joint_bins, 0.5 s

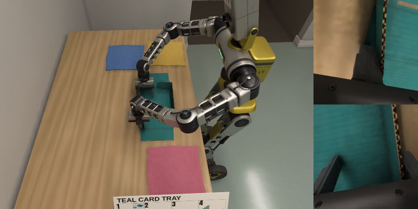R joints 71 26 -94 76 88 -63 -40, 489 -71 15, -2 26 -97, 100 -2 -3, 81. L joints 75 25 -96 67 82 -74 -47, 528 153 24, 0 0 -100, -100 3 0, 0. Torso joints 435. Base. Camera 484 865 1128, -4 -61 -79, -100 7 0

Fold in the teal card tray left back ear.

128 128 128 128 128 128 128 186 126 139 125 179 114 126 170 0 128 128 128 128
